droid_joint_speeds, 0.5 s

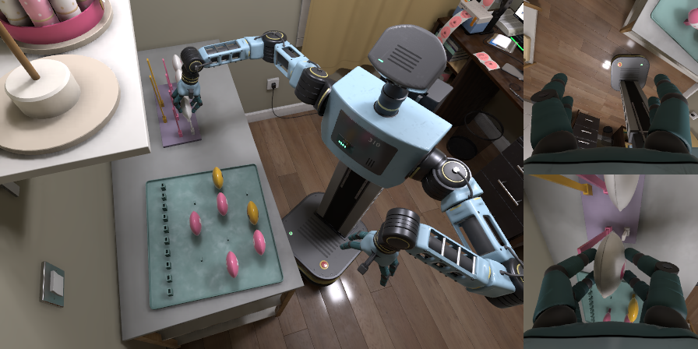R joints 112 117 -106 98 -101 79 10, 313 -641 199, 23 -12 -97, -85 45 -26, 33, tips 19 -24 131, 19 25 131, -19 25 131, -19 -25 131. L joints 82 65 -59 131 -77 110 -23, 345 222 320, 0 0 -100, 0 -100 0, 112, tips 19 66 131, 19 -66 131, -19 -66 131, -19 66 131. Torso joints 729. Base. Camera 739 181 1157, -38 -35 -86, -72 70 3

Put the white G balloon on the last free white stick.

[-0.01, 0.03, -0.01, -0.03, 0.01, -0.04, -0.05, 0.84, 0.000, 0.000, 0.000, 0.002, 0.000, -0.001, 0.002, -0.001, 0.000, 0.002, -0.002, 0.001, 0.00, 0.00, 0.00, 0.00, 0.00, 0.00, 0.00, 0.00, 0.000, 0.000, 0.000, 0.000, 0.000, 0.000, 0.000, 0.000, 0.000, 0.000, 0.000, 0.000, 0.000, 0.000, 0.000, 0.000]
